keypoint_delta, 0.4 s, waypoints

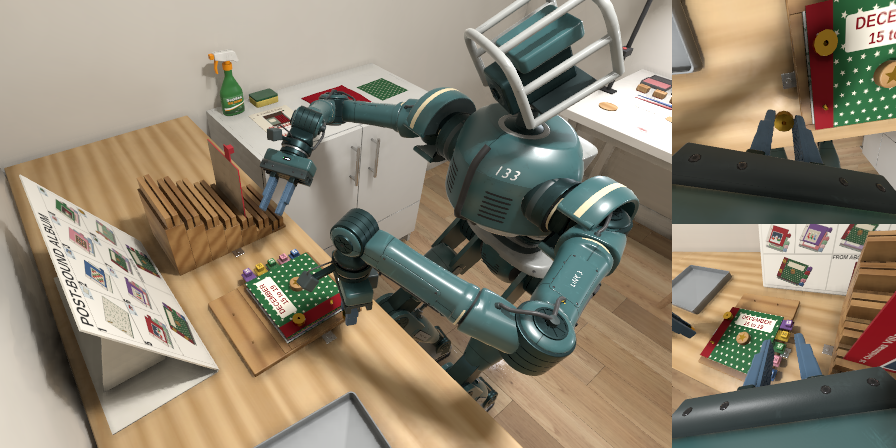R -124 605 721, -34 58 -74, -91 0 42, 28. L 40 676 500, 0 100 0, -23 0 97, 24. Base. Camera 749, 2 67 74, 100 -2 0

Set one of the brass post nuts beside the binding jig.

R500500500 L511515485526500492473500506
